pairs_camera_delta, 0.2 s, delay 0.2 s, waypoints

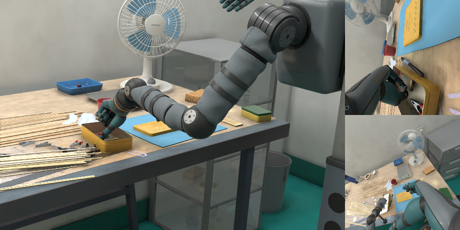R 177 -350 1678, -69 64 -35, -35 13 93, 96, tips 15 -12 123, 21 106 124, 4 106 125, -13 107 122, -28 104 102. L -203 60 1664, -59 78 22, 3 30 -95, 1, tips 14 -34 124, 16 -55 126, 6 -45 67, -10 -41 59, -21 -41 53. Camera 584, 6 -95 -30

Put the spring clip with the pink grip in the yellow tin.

R: position x=+0 y=+0 z=+0 rotation rx=+0.0 ry=+0.0 rz=+0.1 | L: position x=+0 y=+0 z=+0 rotation rx=+0.0 ry=+0.4 rz=+0.1 grip=+5 thumb thumb_x=+0 thumb_y=+3 thumb_z=+0 index index_x=+0 index_y=-4 index_z=+0 middle middle_x=+0 middle_y=+0 middle_z=+0 ring ring_x=+0 ring_y=+1 ring_z=+0 little little_x=+1 little_y=+0 little_z=+0
